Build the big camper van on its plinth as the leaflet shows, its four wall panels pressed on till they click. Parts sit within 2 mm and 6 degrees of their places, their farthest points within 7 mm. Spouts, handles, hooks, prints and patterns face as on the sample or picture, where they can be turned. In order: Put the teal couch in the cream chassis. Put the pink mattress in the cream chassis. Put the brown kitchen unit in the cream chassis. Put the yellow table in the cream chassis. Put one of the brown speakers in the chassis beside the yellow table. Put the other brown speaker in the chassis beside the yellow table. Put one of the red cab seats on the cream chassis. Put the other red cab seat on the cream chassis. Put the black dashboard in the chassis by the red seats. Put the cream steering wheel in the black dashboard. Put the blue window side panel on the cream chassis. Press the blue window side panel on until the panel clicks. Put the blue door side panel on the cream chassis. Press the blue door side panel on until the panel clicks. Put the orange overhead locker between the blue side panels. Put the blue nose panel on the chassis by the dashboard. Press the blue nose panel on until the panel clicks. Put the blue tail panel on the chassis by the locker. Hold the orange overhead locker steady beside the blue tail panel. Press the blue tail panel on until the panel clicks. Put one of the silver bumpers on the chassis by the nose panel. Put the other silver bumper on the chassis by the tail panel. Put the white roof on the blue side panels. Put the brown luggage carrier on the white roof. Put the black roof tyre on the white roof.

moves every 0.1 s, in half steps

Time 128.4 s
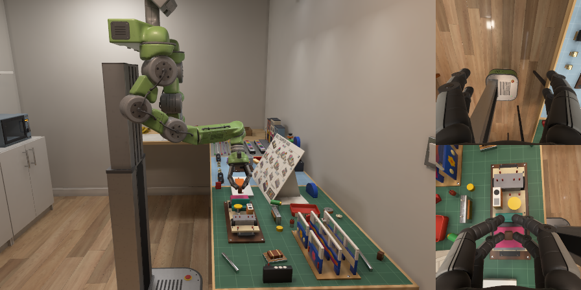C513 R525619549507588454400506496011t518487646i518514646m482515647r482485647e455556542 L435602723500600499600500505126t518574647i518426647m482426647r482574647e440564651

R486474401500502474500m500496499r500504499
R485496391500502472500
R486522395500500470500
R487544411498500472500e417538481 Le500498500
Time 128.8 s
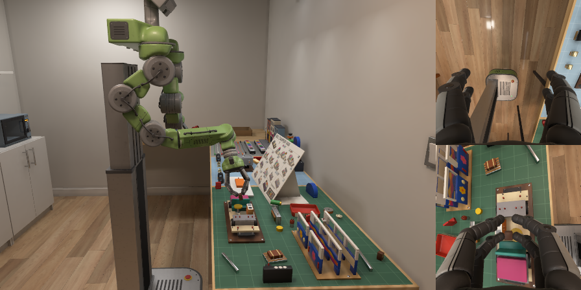C513 R522619527525586455404526497011t518487646i518514646m482515647r482485647e436557534 L435601723500600499600500505126t518574647i518426647m482426647r482574647e440564651

R491560444499500480500m500496499
R496562474499500486500
R502546492
R500530498r500504498
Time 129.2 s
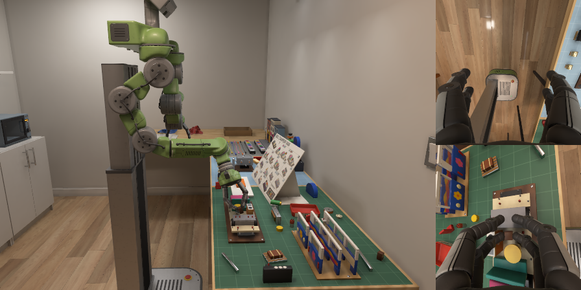C513 R522630522532583454406534497011t518487646i518514646m482514647r482485647e429564533 L435601723500600499600500505126t518574647i518426647m482426647r482574647e440564650

Rm500495498r500505498
R500504498
hold
hold
hold
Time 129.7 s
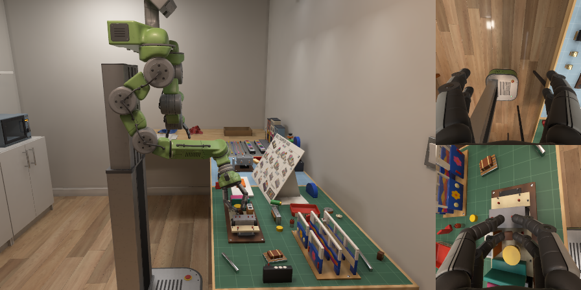C513 R522631522532583454406534497011t518487646i518514646m482514647r482486647e429564533 L435601723500600499600500505126t518574647i518426647m482426647r482574647e440564650

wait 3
Rm500495498
hold
R498506496
R498512494r500505498
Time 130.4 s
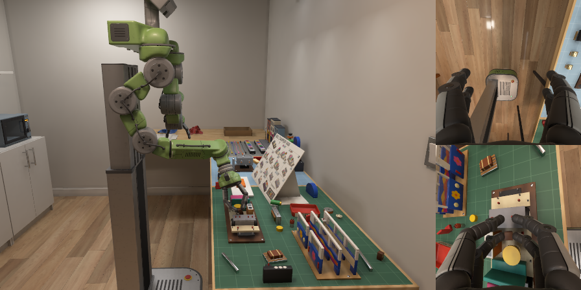C513 R522632522532583454406534497011t518487646i518514646m482514647r482486647e429564533 L435601723500600499600500505126t518574647i518426647m482426647r482574647e440564650

R500514496
R500510498m500494498
R500506498
R500504500r500506498
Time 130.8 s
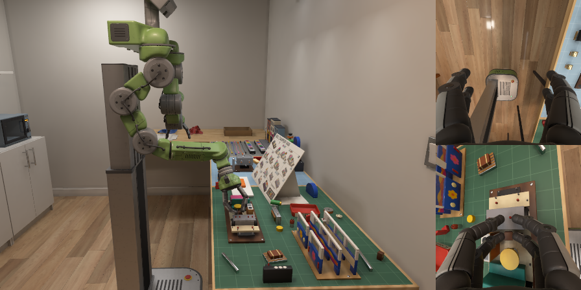C513 R522634521532583454406534497011t518487646i518514646m482514647r482486646e429565533 L435601723500600499600500505126t518574647i518426647m482426647r482574647e440564650

R500504500
Rr500506498
R502502498r500506498
Rr500506499
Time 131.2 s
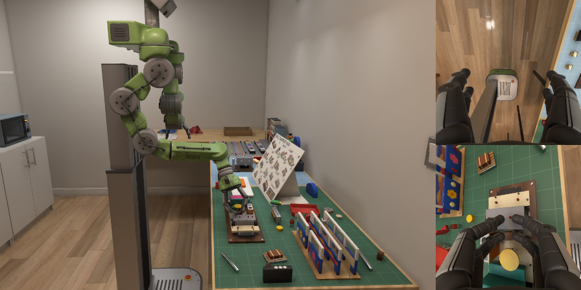C513 R522635521532583454406534497011t518487646i518514646m482514647r482486646e429565533 L435601723500600499600500505126t518574647i518426647m482426647r482574647e440564650

R500502498
hold
hold
hold
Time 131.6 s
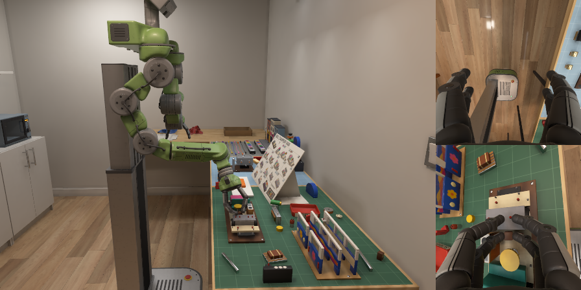C513 R522635521532583454406534497011t518487646i518514646m482514647r482486647e429565533 L435601723500600499600500505126t518574647i518426647m482426647r482574647e440564650

hold
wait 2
Rm500493498
Rr500507497
hold
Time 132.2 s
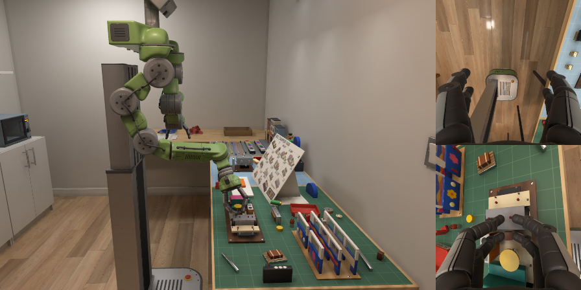C513 R522635521532583454406534497011t518487646i518514646m482514647r482486647e429565533 L435601723500600499600500505126t518574647i518426647m482426647r482574647e440564650

hold
hold
Rt500498501i500502500m500496498r500505498
Rt500496500i500504500m500498498r500502498
Rt500496500m500499498r500501498
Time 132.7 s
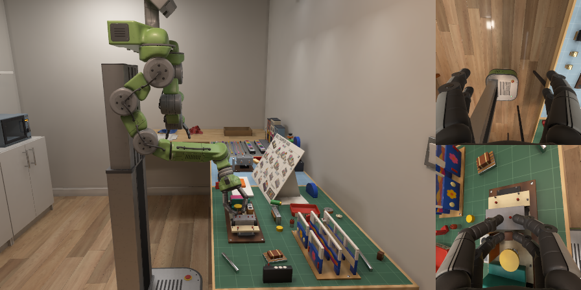C513 R522635521532583454406534497016t518484646i518516646m482515646r482485646e429565533 L435601723500600499600500505126t518574647i518426647m482426647r482574647e440564650

hold
Rm500500499r500501499
Ri500502501r500500499
Rm500501500r500499500
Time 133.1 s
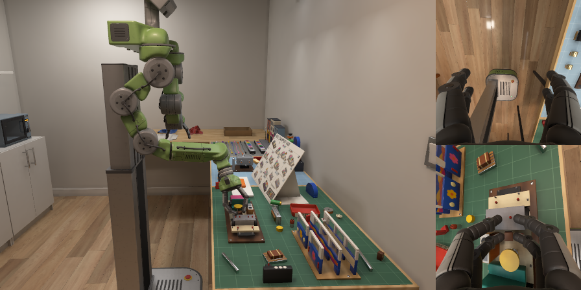C513 R522635521532583454406534497018t518482646i518517646m482515645r482485645e429565533 L435601723500600499600500505126t518574647i518426647m482426647r482574647e440564650

hold
Ri500503501m500501501r500499501
Rm500502501r500498501
hold
Rr500499501
R500502500
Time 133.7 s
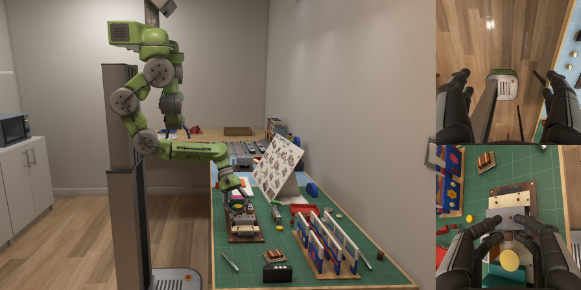C513 R522635521532583454406534497018t518482646i518517646m482517646r482483646e429565533 L435601723500600499600500505126t518574647i518426647m482426647r482574647e440564650

hold
Ri500504500
Ri500504501
hold
R500500498
R500496498
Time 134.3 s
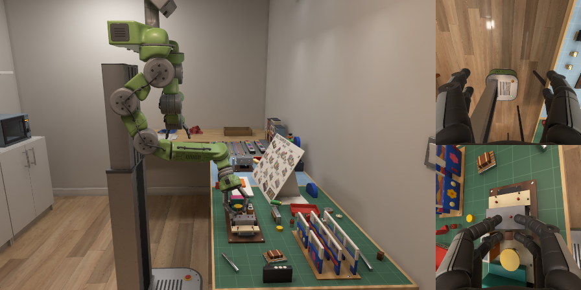C513 R522635521532583454406534497020t518482646i518518646m482517646r482482647e430565533 L435601723500600499600500505126t518574647i518426647m482426647r482574647e440564650

R502492498
R506488498
R510484497i500499500
R510482499
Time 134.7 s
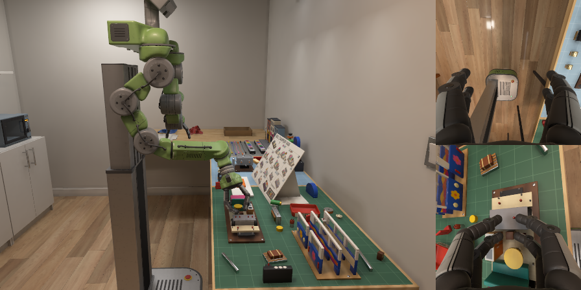C513 R524632521532583454406534497022t518482646i518520647m482517646r482482647e430565533 L435601723500600499600500505126t518574647i518426647m482426647r482574647e440564650

R508482500i500498499
R504482500
R502482498
R500486498
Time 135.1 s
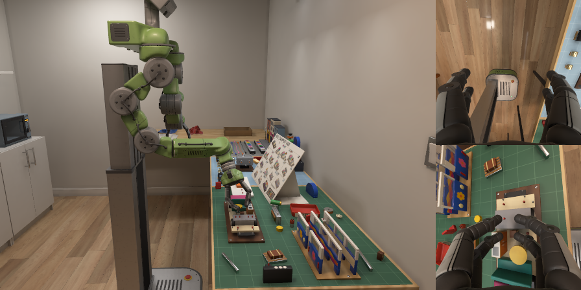C513 R525628521532583454406534497020t518482646i518518646m482517646r482482647e431564533 L435601723500600499600500505126t518574647i518426647m482426647r482574647e440564650

hold
R498498500
hold
hold
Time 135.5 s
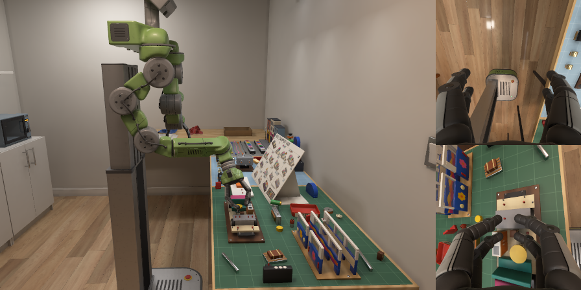C513 R524628521532583454406534497020t518482646i518518646m482517646r482482647e430564533 L435601723500600499600500505126t518574647i518426647m482426647r482574647e440564650

R502484498500498502500t500498500i500502500m500502500r500498500
R508466494502498502500t500496500i500504500m500505500r500496500
R535454480506496506500m500504500
R564452466509492509500
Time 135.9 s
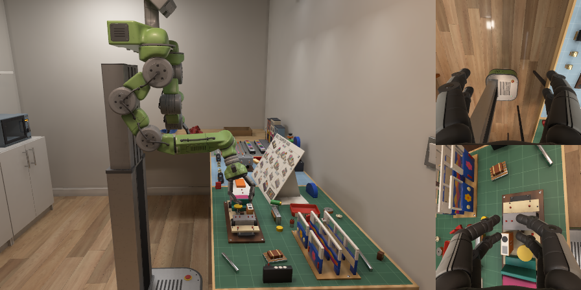C513 R529621519530585458405531495027t518479646i518521646m482521646r482479647e433563534 L435601723500600499600500505126t518574647i518426647m482426647r482574647e440564650

R587466455511490513500
R595486442511488515500
R590494426511486515500
R571498412511486517500
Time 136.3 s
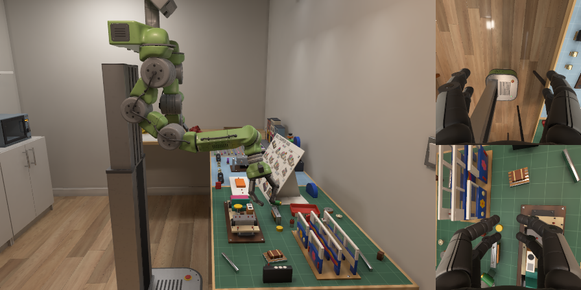C513 R548618506523592467403520488028t518478646i518522646m482522646r482478647e454561536 L435602723500600499600500505126t518574647i518426647m482426647r482574647e440564650

R546498399511486517500
R528498392511488515500
R512498401509490511500
R505498416506492508500
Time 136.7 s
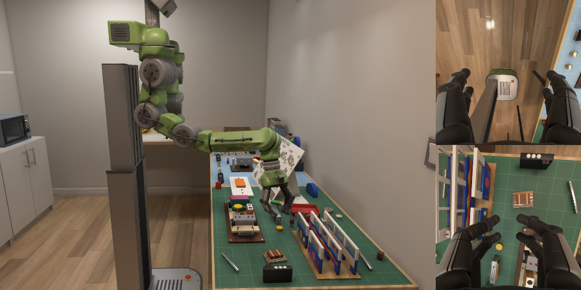C513 R554618484515596476402511481028t518478646i518522646m482522646r482478647e471557527 L435601722500600499600500505126t518574647i518426647m482426647r482574647e440564650

R502500442502496506500
R502498464500498502500
R499498484
hold
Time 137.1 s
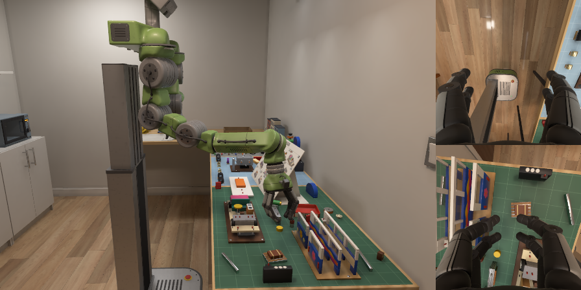C513 R555618477514596478402509480028t518478646i518522646m482522646r482478647e476556523 L435601722500600499600500505126t518574647i518426647m482426647r482574647e440564650

hold
hold
hold
R498498502
hold
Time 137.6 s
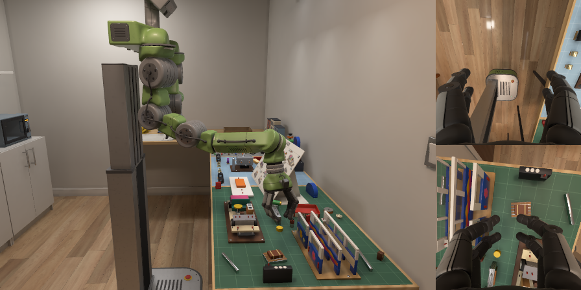C513 R555618478514596477403509480028t518478646i518522646m482522646r482478647e475556523 L435601723500600499600500505126t518574647i518426647m482426647r482574647e440564650

hold
hold
B501498502
B504490509
B508478520
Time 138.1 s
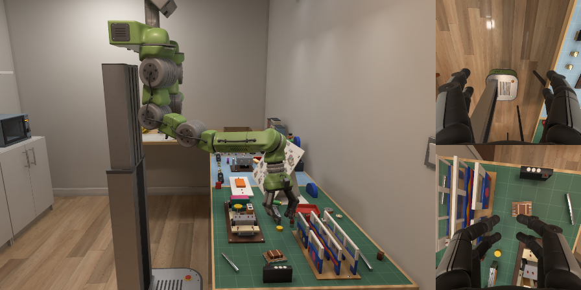C513 R556617478514596477403509479028t518478646i518522646m482522646r482478647e477556522 L434602722500600499600500506126t518574647i518426647m482426647r482574647e440564649

B513467530
B517457538
B520450544
B522445549
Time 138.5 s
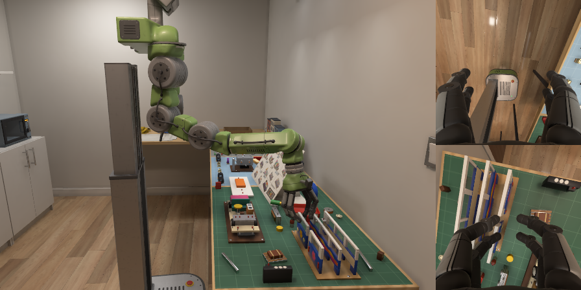C513 R575617476517596479406510468028t518478646i518522646m482522646r482478647e491556511 L427601705500600499599500516126t518574647i518426647m482426647r482574647e441564633

R500502500500500502500 B524442552
B525442553
R500498504 B524445551
B522448548
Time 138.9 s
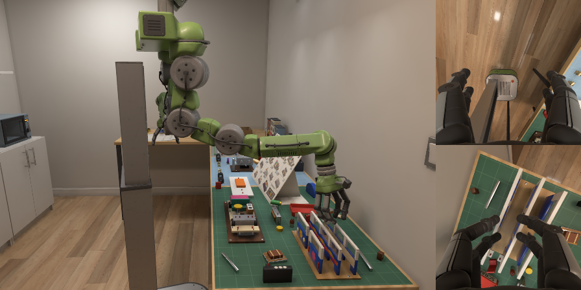C513 R602618476519597482412509454028t518478646i518522646m482522646r482478647e514556499 L421601679500600500595500532126t518574647i518426647m482426647r482574647e445564612

B518454542
B515463534
B511472525
B506483515
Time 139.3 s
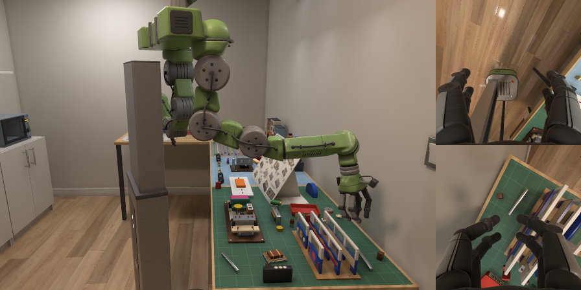C513 R621618479520597484417509445028t518478646i518522646m482522646r482478647e530556492 L419601662500600500591500541126t518574647i518426647m482426647r482574647e450564598

hold
hold
hold
hold
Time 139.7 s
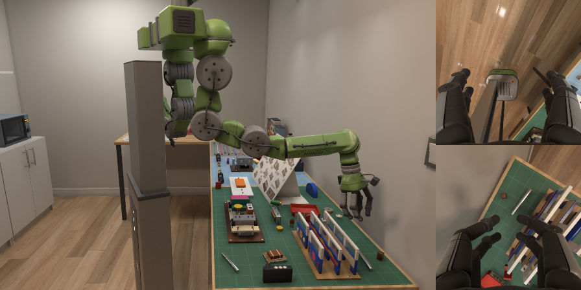C513 R621617481521596484417509444028t518478646i518522646m482522646r482478647e531556492 L417602662500600499591500542126t518574647i518426647m482426647r482574647e450564597

hold
hold
hold
hold
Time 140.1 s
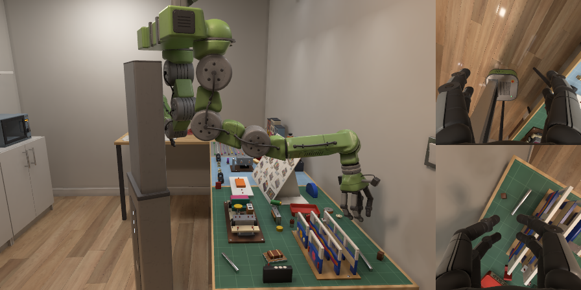C513 R622618480521597484417509444028t518478646i518522646m482522646r482478647e531556492 L418601661500600499591500542126t518574647i518426647m482426647r482574647e450564596

hold
hold
R504508496500498502500
R515522487500498504500
